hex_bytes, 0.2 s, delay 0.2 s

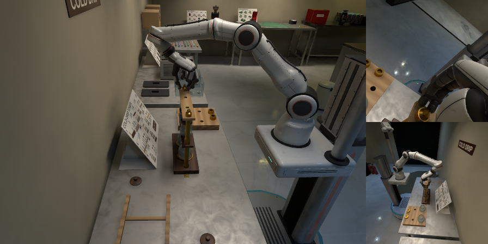R 19 486 1150, -1 100 0, 100 1 6, 26, tips 21 44 176, 34 91 178, 9 91 178, -14 59 80, -31 59 72. Base. Camera 840, 2 53 85, 100 -3 0

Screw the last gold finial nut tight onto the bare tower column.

800800800800800800BC48008008008008008008008008008007F98268027FB81D800800800
